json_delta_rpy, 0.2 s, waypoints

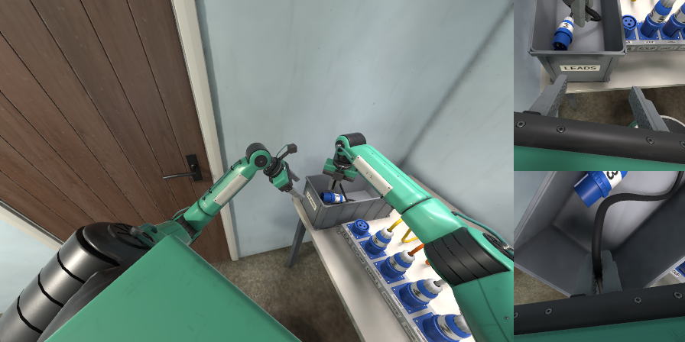R 708 68 977, 0 -1 -100, 10 -99 1, 8. L 579 173 1029, 41 -59 -69, -82 -57 -1, 80. Base. Camera 125 50 1491, 63 43 -65, 56 -83 0

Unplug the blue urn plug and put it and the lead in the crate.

{"right": {"position": {"x": -1.5, "y": -0.7, "z": -98.1}, "rotation": {"roll": 0.1, "pitch": -0.2, "yaw": -0.1}, "grip": 0.00}, "left": {"position": {"x": 1.2, "y": -0.7, "z": -0.5}, "rotation": {"roll": 0.4, "pitch": 0.3, "yaw": 0.0}}, "base": {"forward": -0.3, "left": 0.0, "turn_left": 0.0}}
